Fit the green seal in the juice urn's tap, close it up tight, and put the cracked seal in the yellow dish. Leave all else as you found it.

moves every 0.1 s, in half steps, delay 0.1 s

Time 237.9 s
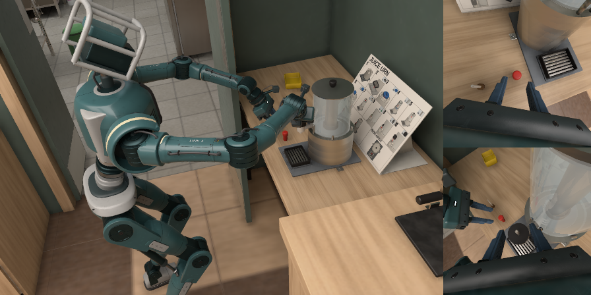C537 R549716562521576562595500468051e491667470 L532742594553582481467500406040e437688640

R500500500500500500460
R500500500500500500460
R500500500500500500460
R495500502500500500490
R495500502500504500490
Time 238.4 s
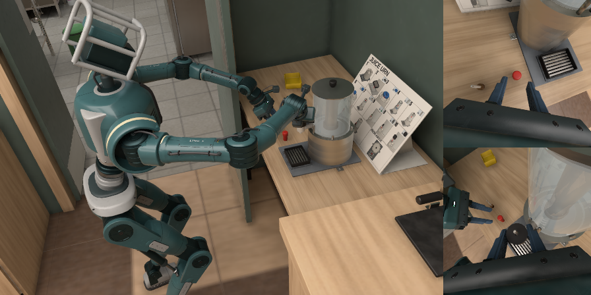C537 R549716562522575562595499468039e491667469 L532742594553582481467500406040e437688640

R497502501500524500490
R498502499500548500500
R500502500499558502500
R498504499499560502500e499462517
R498504499500560500500e503490521
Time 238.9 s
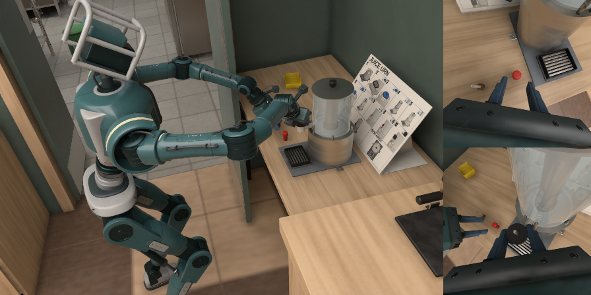C537 R550716561544575549575500434039e491659471 L532742594553582481467500406040e437688640

R499504497497566501500e509522528
R500504496499584502500e514528555
R500504496500602500500
R501504494498610499500
R499504493498606499500
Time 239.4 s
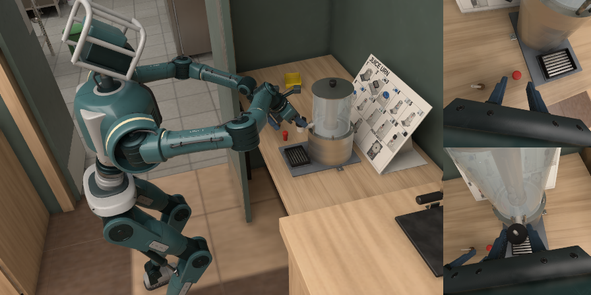C537 R551716560565575510515500401039e493662481 L532742594554582481467500406040e437688640

R498504495498590499500
R497502496498568499500
R497502496498548499500
R496502498498532499500
hold
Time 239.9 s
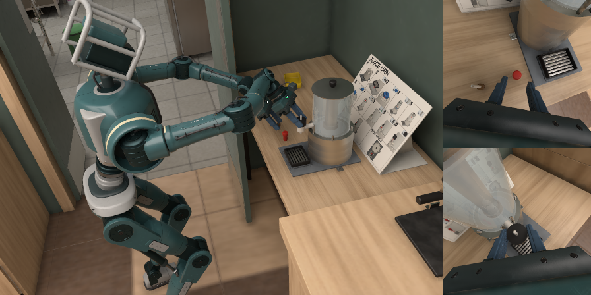C537 R550716559558575470453500412039e492664506 L532742594553582481467500406040e437688640

R497502501497506501500
hold
hold
R498502499497512501500
R498502499497524501500
R498502499497530501500
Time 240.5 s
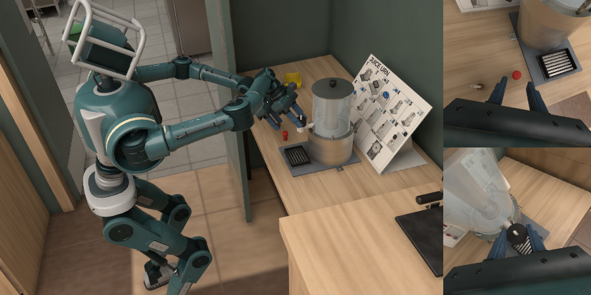C537 R550716559556575465446500416039e490666511 L532742594554582481467500406040e437688640

R496502498499530502500
R496502500500526500500
R495502502500518500500
R495502502500510500500
hold
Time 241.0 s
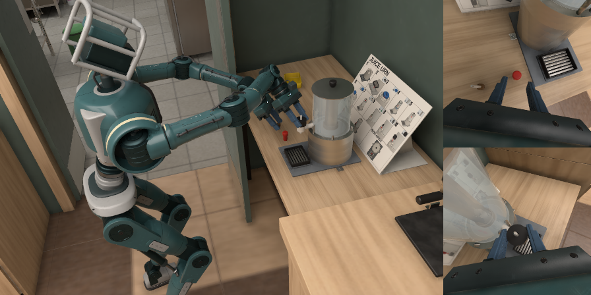C537 R550716558548575455432500427039e488667518 L532742594553582481467500406040e437688640

hold
R500500500500500500500
hold
hold
hold
R500500500
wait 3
R500500500500500500515 L505510498500500500505
R499498502500500500512 L511522496
R492492507500502500500 L517534492
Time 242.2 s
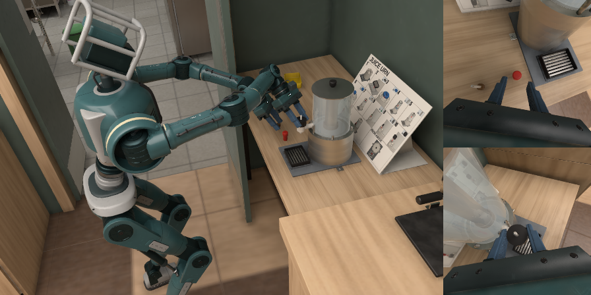C537 R550716558548575454431500428042e488667518 L532743594554582481467500406045e437689640

R484482515 L521538492
R474466523 L521538492
R465458523 L520534494
R454462503499490502500 L516524494
R447472477499482502500 L511516496
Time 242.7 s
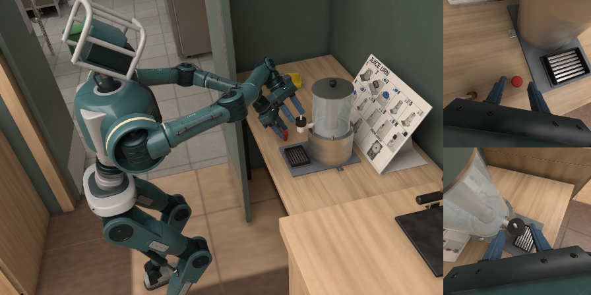C537 R545710562547575454430500428051e487664520 L537752592553582481467500406045e440693632

R446478450500476500500e526462402 L505510498
R451482431502468501500e521454380 L503504499
R460484411499462502500e512458360
R471484396499460502500e501472351
R479486393499460502500e488484346
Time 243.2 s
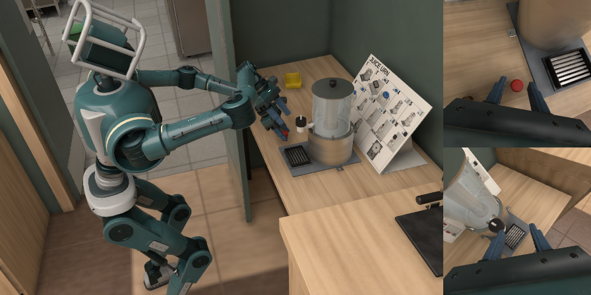C537 R531703547559575469454500411051e492653486 L539755591554582481467500406045e441695630

R484484393501460503500
R483484404499462502500
R484488426499470502500
R486494454499480502500
R494498480
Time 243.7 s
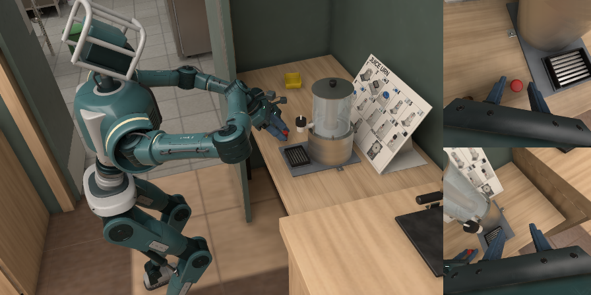C537 R527700523565575489484500401051e483653454 L539755591554582481467500406045e441695630

R498500495
hold
hold
L500500500500500500460
L500500500500500500460
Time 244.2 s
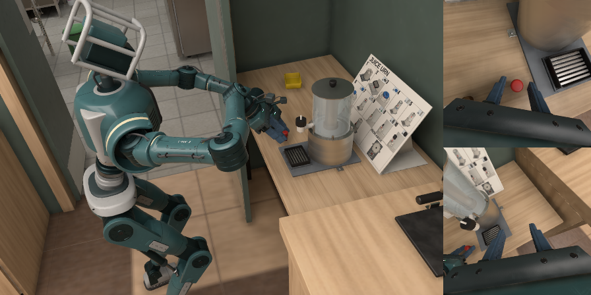C537 R526699522565575490486500401051e483653453 L539755591554582481467500406045e441695630

L500500500500500500460
L500500500500500500466
hold
hold
L500494500
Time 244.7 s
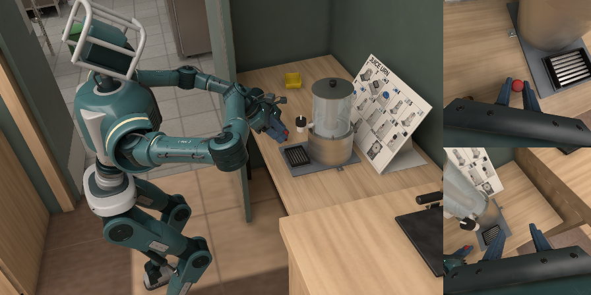C537 R526699522565575490486500401051e483653453 L539755591554582481467500406023e441695630

L501478498
L502454496
L506426487
L507406477e514446504
L509390462500502500500e518438495
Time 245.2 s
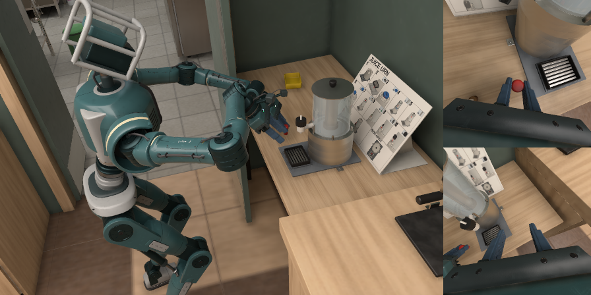C537 R526699522565575490486500401051e483653453 L540740589554582481467500406022e442688632

L510382456500504500500
L508380455
L507380457
L510382456500502500500
L515388449500504500500
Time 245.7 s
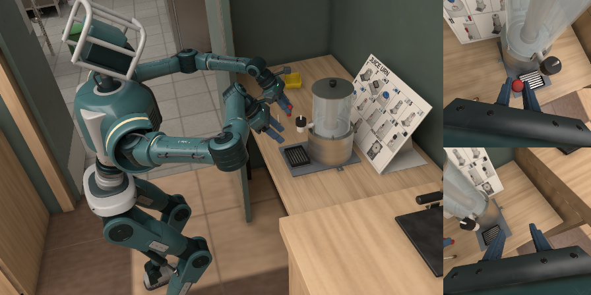C537 R526699522565575490486500401051e483653453 L541712578553582480465500406022e446675628

L523396436
L530422426500502500500
L533470425500502500500
L530512441
L519530469
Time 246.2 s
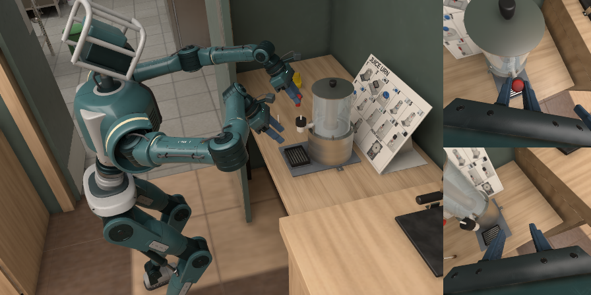C537 R526699522565575490486500401051e483653453 L547694561552583479463500407022e452663608

L506528492
L501518503e503504504
L499508502500502500500e500498504
L500502500
hold
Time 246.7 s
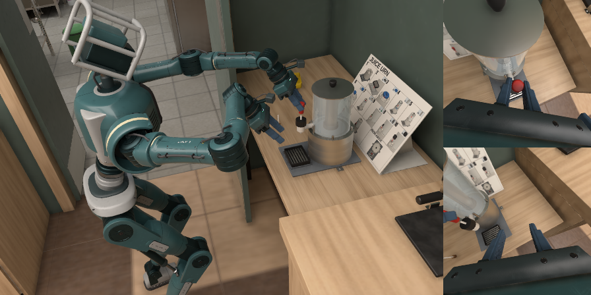C537 R526699522565575490486500401051e483654453 L549699559552583479462500407022e453665602

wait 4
L498502499
L498506499
L497510501
L499510502
L499510502
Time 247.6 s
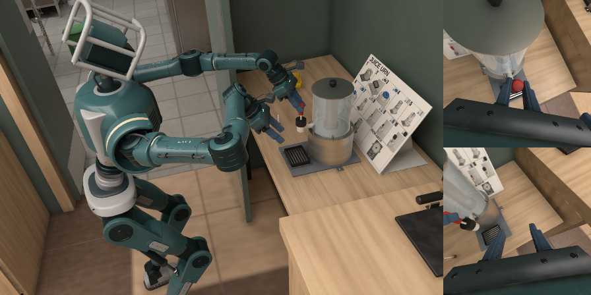C537 R526699522565575490486500401051e483653453 L549701559552582478462500407022e453666604

L500510500
L500512500
L500512500
L500510500
L498512499
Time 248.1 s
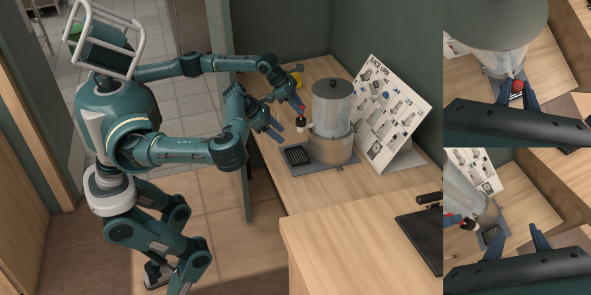C537 R526699522565575490486500401051e483653453 L549704559552582479462500407022e453668604

L498512499
L498510499
L498510499
L498512499
L498512499
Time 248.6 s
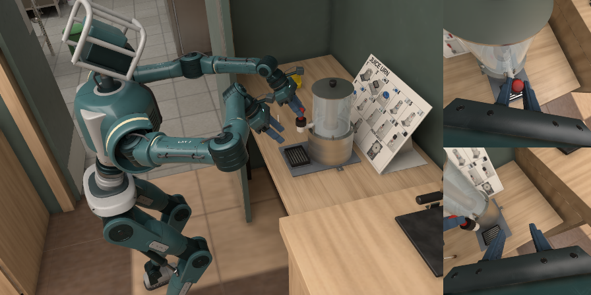C537 R526699522565575490486500401051e483653453 L549706559553582478462500407022e453669605

L498510499
L498510499
L500500500
hold
hold
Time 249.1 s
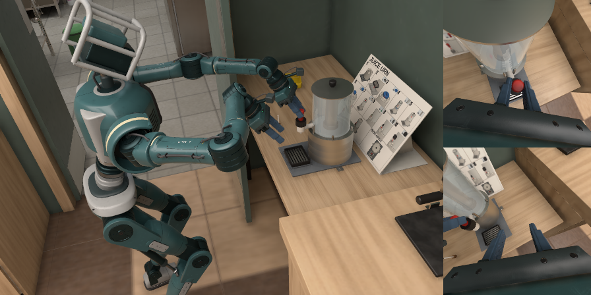C537 R526700522565575490486500401051e483653453 L549707559552582478462500408022e453670604

hold
hold
hold
L497498501
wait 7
R500500500500500500485 L500500500500500500518
hold
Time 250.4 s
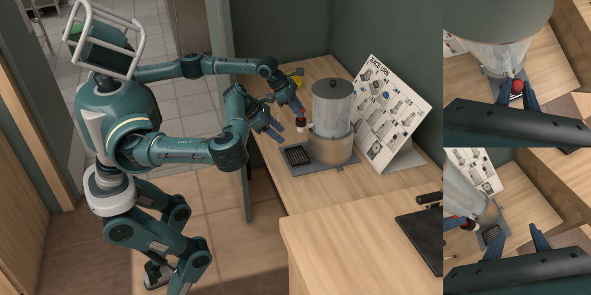C537 R526700522565575490486500401051e483653453 L549707559552582478462500407022e453669604

hold
R500500500 L499498502
L496492503
L489480506
L474464508
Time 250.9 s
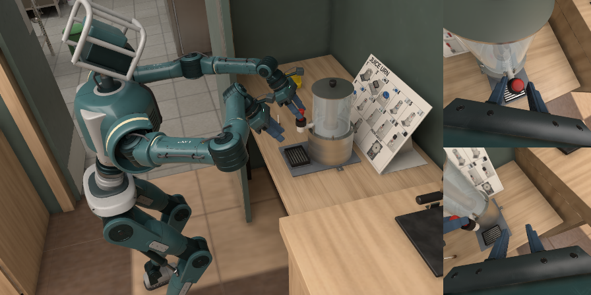C537 R526700522565575490486500401036e483653453 L548706559552582478462500407040e453669605

L455450516
L434444524
L409452530
R498504508500498500500 L392460533e459478602
R500514529501496498500 L385466535e449480600
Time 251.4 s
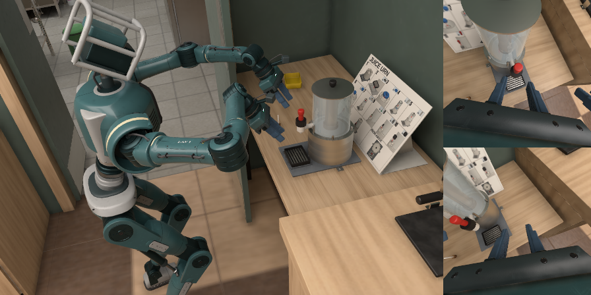C537 R526700522565575490486500401036e483654453 L531694565553582478462500407040e446664629

R501528555501490494500 L383468534e449484586
R502542585502486492500 L382468535e447486577
R501552602502482492500 L382466535e443484570
R500554608502482490500 L383468534e438482566
R499554610502480490500 L383466534
